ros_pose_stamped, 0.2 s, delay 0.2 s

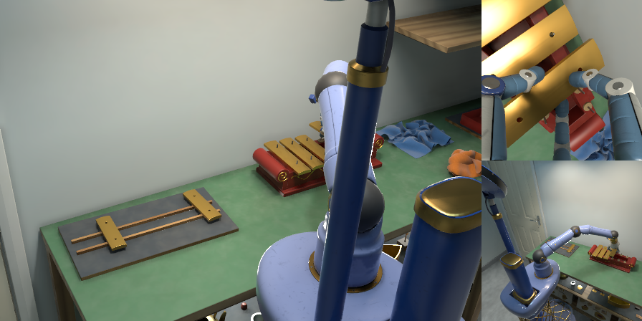R 630 -419 145, 40 -1 -92, 42 -88 20, 37, tips 0 -31 146, 16 9 144, -25 15 146. Base. Camera -627 735 1042, 71 -47 -52, -53 -85 4
pose: {position: {x: 0.6298, y: -0.4186, z: 0.1446}, orientation: {x: 0.950, y: 0.234, z: 0.198, w: 0.055}}
gripper: {position: 0.0368}
thumb: {thumb_x: 0.0000, thumb_y: -0.0313, thumb_z: 0.1460}
index: {index_x: 0.0162, index_y: 0.0090, index_z: 0.1442}
middle: {middle_x: -0.0252, middle_y: 0.0152, middle_z: 0.1458}
base: {forward: 0.0000, left: 0.0000, turn_left: 0.000}

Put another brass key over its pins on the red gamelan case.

pose: {position: {x: 0.6296, y: -0.4254, z: 0.1396}, orientation: {x: 0.950, y: 0.235, z: 0.199, w: 0.059}}
gripper: {position: 0.0224}
thumb: {thumb_x: -0.0010, thumb_y: -0.0104, thumb_z: 0.1377}
index: {index_x: 0.0164, index_y: 0.0096, index_z: 0.1434}
middle: {middle_x: -0.0068, middle_y: -0.0092, middle_z: 0.1318}
base: {forward: 0.0000, left: -0.0002, turn_left: 0.000}
